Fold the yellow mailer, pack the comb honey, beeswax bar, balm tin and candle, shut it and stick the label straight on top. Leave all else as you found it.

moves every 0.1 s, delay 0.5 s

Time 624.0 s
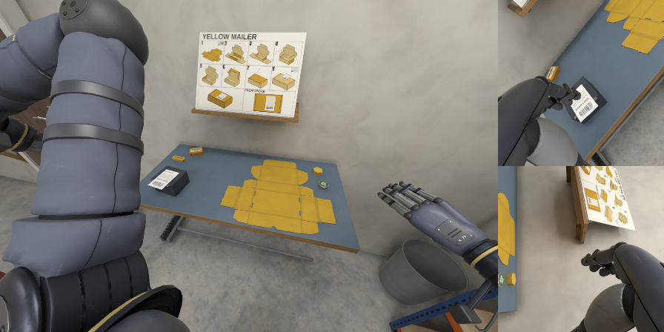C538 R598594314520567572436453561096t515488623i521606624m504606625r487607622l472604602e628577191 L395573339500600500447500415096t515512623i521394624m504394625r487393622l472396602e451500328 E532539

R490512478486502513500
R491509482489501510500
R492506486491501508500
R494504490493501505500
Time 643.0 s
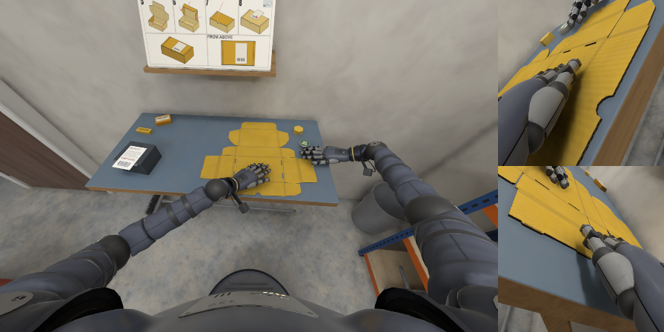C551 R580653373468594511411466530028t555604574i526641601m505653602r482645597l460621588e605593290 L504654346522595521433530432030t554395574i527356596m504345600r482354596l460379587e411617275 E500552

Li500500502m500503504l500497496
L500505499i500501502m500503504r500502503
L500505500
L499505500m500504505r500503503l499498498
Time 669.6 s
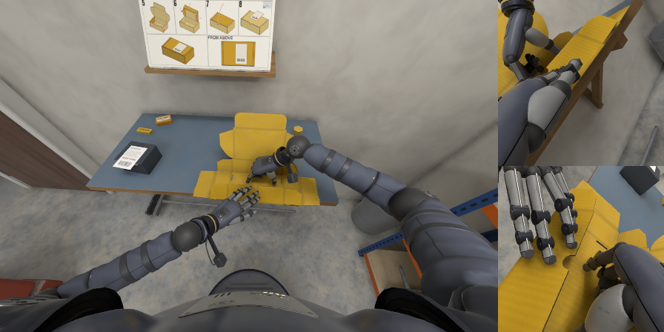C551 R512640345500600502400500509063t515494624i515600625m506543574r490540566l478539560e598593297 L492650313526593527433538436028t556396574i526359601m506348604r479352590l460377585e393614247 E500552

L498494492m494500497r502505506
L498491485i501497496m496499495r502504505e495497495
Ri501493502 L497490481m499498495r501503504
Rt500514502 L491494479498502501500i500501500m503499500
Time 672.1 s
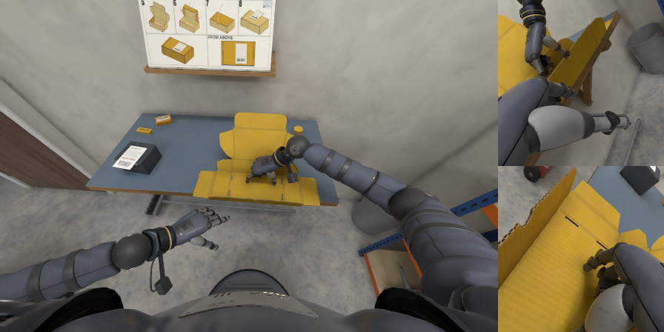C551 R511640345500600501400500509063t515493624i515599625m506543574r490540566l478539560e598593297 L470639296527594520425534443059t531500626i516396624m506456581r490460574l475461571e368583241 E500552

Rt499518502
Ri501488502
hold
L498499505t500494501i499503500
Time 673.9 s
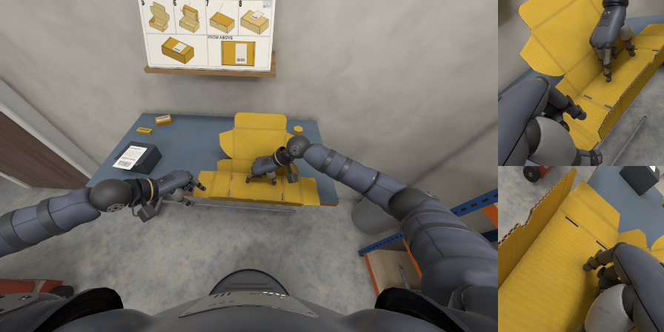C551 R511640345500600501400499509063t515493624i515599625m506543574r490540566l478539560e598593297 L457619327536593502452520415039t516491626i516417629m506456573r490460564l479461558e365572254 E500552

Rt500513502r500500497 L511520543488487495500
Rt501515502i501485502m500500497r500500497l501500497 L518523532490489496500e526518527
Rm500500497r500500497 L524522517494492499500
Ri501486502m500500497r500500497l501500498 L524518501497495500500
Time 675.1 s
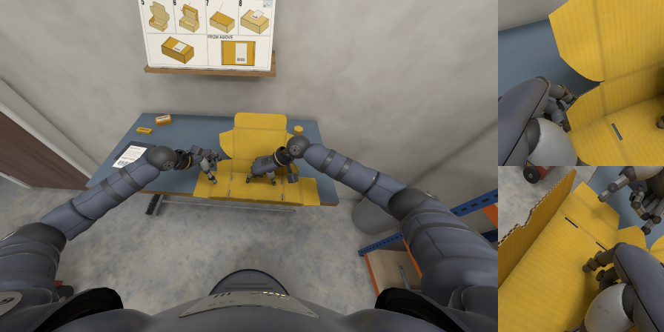C551 R511640345499600502400499509063t515492624i515598626m506544565r491540558l479539553e598593297 L471631348550586492488497401062t515505624i515400625m506456574r490460566l478461559e385596275 E500552

Rt500517502i501484502r500501499l500501499 L497500502499503500500
L477498503i503502501
Rt500518502i501483502r500502499 L467498503499502500500i502501500
L468498500500503500500i500499500
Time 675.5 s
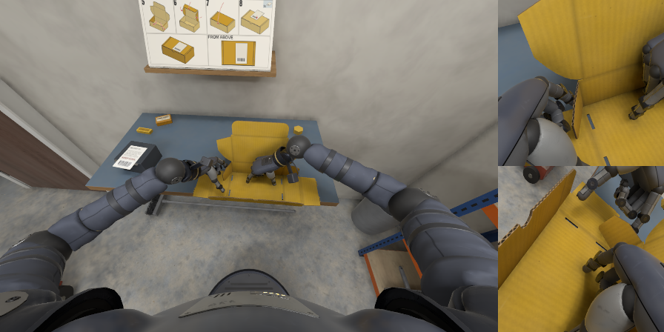C551 R511640344499600501400499509063t515493624i514598626m506544563r490541557l478541552e598593297 L481632343550587493489498401061t515505624i513401625m506456574r490460566l478461559e389602274 E500552

Rt500516503i501485502 L471499493502506500500
Rt500515503i501487502 L477501485503508500500
Rt500514503 L486503477503505500500
Rt500515502 L496504475503499499500
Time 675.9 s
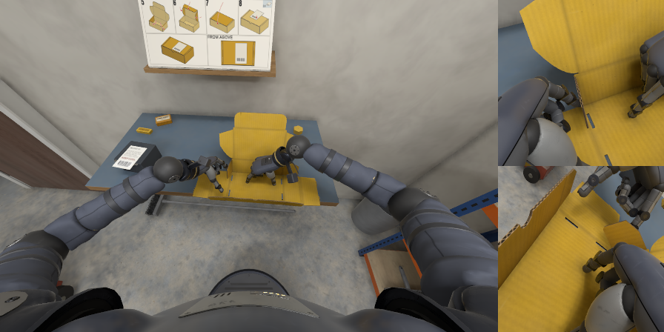C551 R511640344499600501400499509064t515493624i514598626m506545563r490543556l478542551e598593297 L471630343549587491486497401060t515505624i516404626m506456574r490460566l478461559e384597272 E500552

Rt500517502i501484502 L503505479503493499500
Rt500519502i501482502 L508505487502489499500
Rt501518503i501483502 L511505496501486500500e511521491
Rt501517503i501484502 L512503506501485500500e516525498
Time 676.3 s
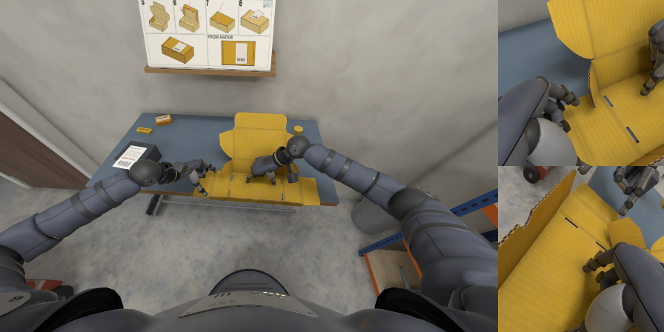C551 R511640344499600501400499509063t515493625i514598626m506545563r490543556l478542551e598593297 L462630336548587491478502402061t515505624i515402626m506456574r490460566l478461559e374588263 E500552

Rt500516503i501486502 L509502520500490500500e517521510
L507503530498496500500
Rt501516502i502484502 L509503534497498500500
Rt501518502i502483502 L514502530497499500500
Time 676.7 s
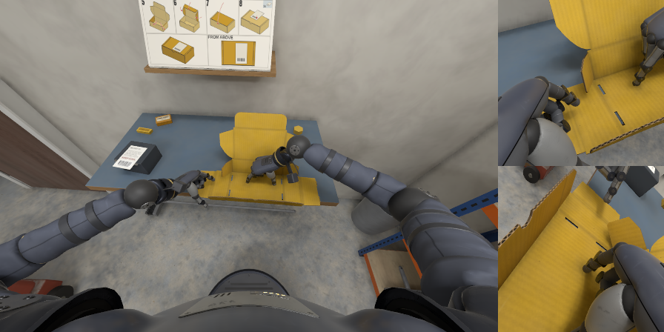C551 R511640345499600501400499509064t515493624i514598626m506545563r490543556l478542551e598593297 L465632329550587502494506400061t515505624i515402626m506456574r490460566l478461559e375593255 E500552

Ri501483502 L522502518498505500500
Rt500517503i501484502 L530502507499510500500t502498501
Rt500516503i501486502 L534502502499508500500
Rt500515503 L534502500499504500500t504498501
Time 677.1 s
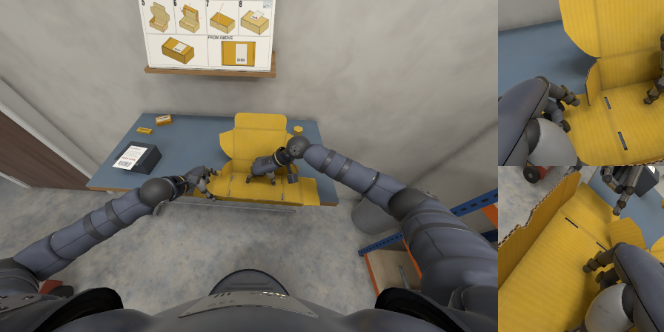C551 R511640344499600502400499509063t515493625i514598626m506545563r490543556l478542551e598593297 L469632339550586506504504400062t515506624i515402626m506456574r490460566l478461559e382601262 E500552

L535503498t505497501
Rt500517503i501485502 L532502499i501500500
Rt500519502i501483502 L518502501t503500500
Ri501482502 Li500499499
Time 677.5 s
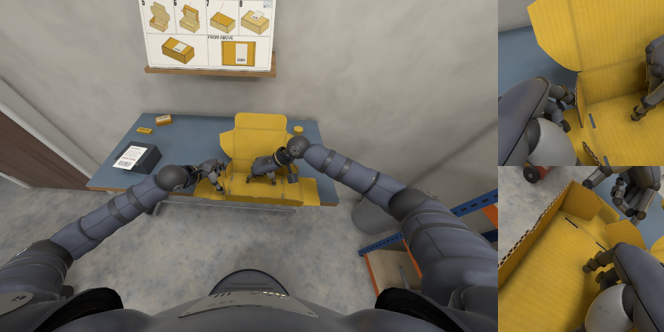C551 R511640345499600502400499509063t515493624i514597626m506545563r490543556l478542551e598593297 L482633343550587498493502400062t512506624i514401626m506456574r490460566l478461559e391605272 E500552

Rt500520502i501481502
Rt500518503i501483502 L500502502t500501500
Rt501516503i501484502 Lt500502500
Rt501515502i501486502 Lt499502500
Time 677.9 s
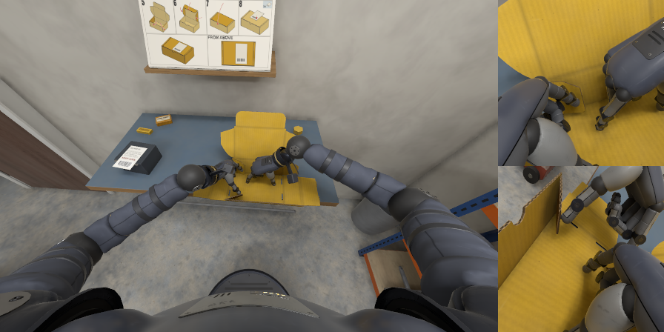C551 R511640344499600501400499509063t515493625i514598626m506545563r490543556l478542551e598593297 L492633342550587498492502400059t516503625i515402626m506456574r490460566l478461559e399610276 E500552

Ri501485502 L500503503t499502499
Rt500517502i501484502 L501504505t498502499
Rt501516502
Li500499500
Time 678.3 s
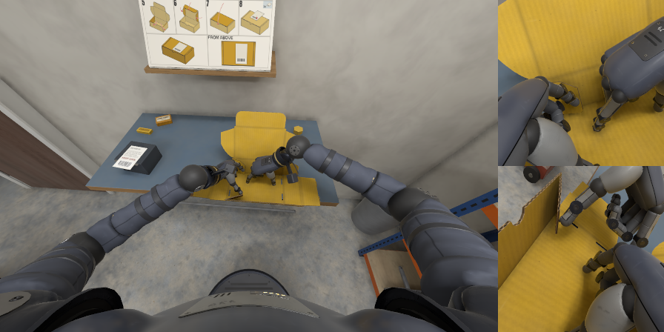C551 R511640344499600501400499509062t515494625i514597626m506545563r490543556l478542551e598593297 L492633342550587498493502400059t517503625i515402625m506456574r490460566l478461559e400610276 E500552

Rt501514502i501486502
Ri501487502
Rt500513502i501488502
Rt500512502 Lt499509498i500491498
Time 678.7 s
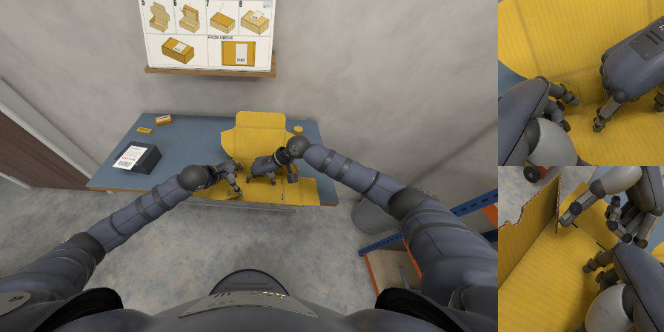C551 R511640344499600501400499509062t515494625i514597626m506545563r490543556l478542551e598593297 L492633342550587498493502400061t516505624i515402625m506456574r490460566l478461559e400610276 E500552

Lt499511497i501490497
Lt499510497i501491497
Lt500506498
hold
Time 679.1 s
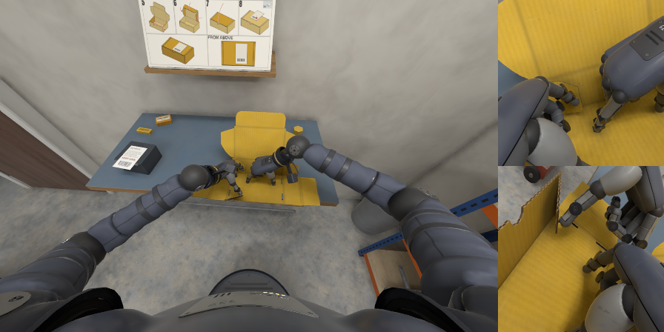C551 R511640344499600501400499509062t515494625i514597626m506545563r490543556l478542551e598593297 L492633342550587498493502400061t515505624i515401625m506456574r490460566l478461559e400610276 E500552

hold
Lt501500499
Lt501499500
Lt503498500i500495498
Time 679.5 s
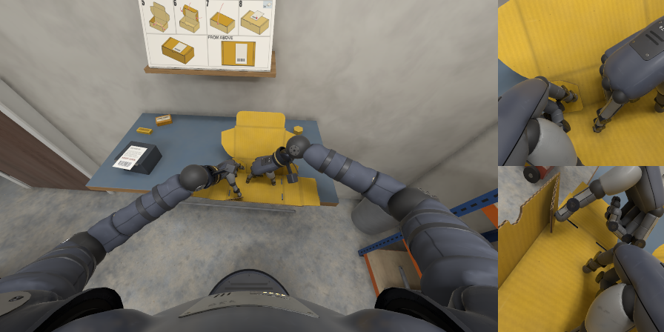C551 R511640344499600501400499509062t515494624i514597626m506545563r490543556l478542551e598593297 L492633342550587498493502400075t514515622i516395624m506456574r490460566l478461559e400610276 E500552

Lt500497501
Lt499497501
Lt500498501
Lt498498500i499498499
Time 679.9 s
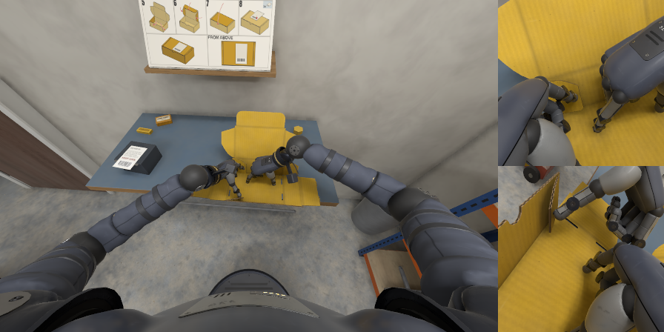C551 R511640344499600501400499509062t515494624i514597626m506545563r490543556l478542551e598593297 L492633342550587498493502400075t515515621i516395624m506456574r490460566l478461559e400610276 E500552

Lt502499500
Lt500499500i499499499
Lt503500500
Lt500501500
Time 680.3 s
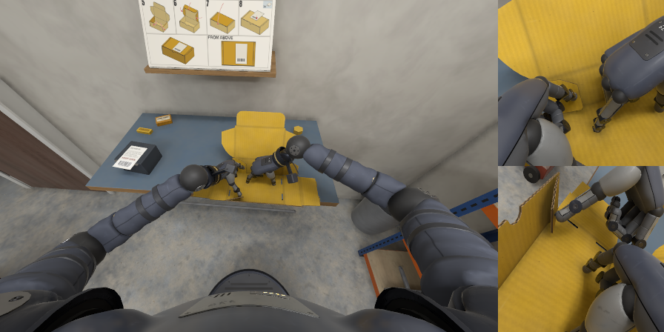C551 R511640344499600501400499509062t515494624i514597626m506545563r490543556l478542551e598593297 L492633342550587498493502400072t515512622i516392623m506456574r490460566l478461559e400610276 E500552

Lt503501500i500497499
Lt501501500
Lt500501499
Lt501501499
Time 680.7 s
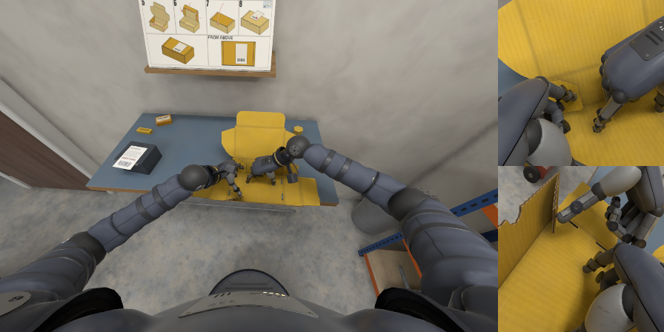C551 R511640344499600501400499509062t515494624i514597626m506545563r490543556l478542551e598593297 L492633342550587498493502400070t516511622i515395624m506456574r490460566l478461559e400610276 E500552

Lt500501499i501499500
Lt499501500
Lt501500500i501500500
Lt501500500
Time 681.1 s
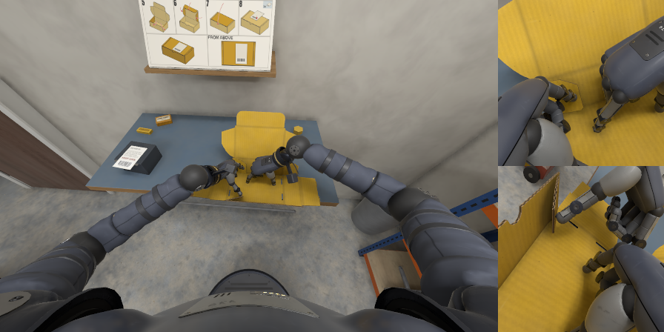C551 R511640344499600501400499509062t515494624i514597626m506545563r490543556l478542551e598593297 L492633342550587498493502400072t517511622i515393623m506456574r490460566l478461559e400610276 E500552

Lt500500499i500501500
Lt496499500
Lt500501500
Lt501500500
Lt501499500i500501500
Lt499499500
Lt497499500i500501500
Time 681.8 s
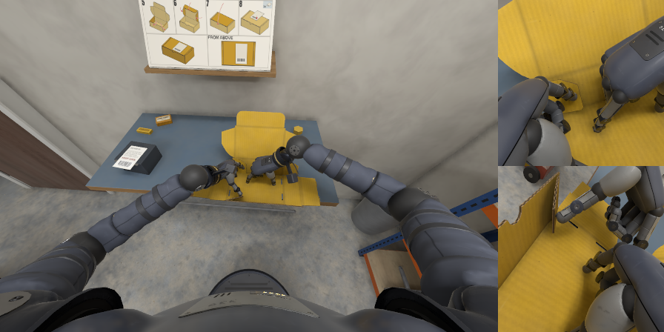C551 R511640344499600501400499509062t515494624i514597626m506545563r490543556l478542551e598593297 L492633342550587498493502400071t517511622i515394623m506456574r490460566l478461559e400610276 E500552

Lt501500501i500502501
Lt502500500i500504501
Li500505502
Lt501500500i500505502
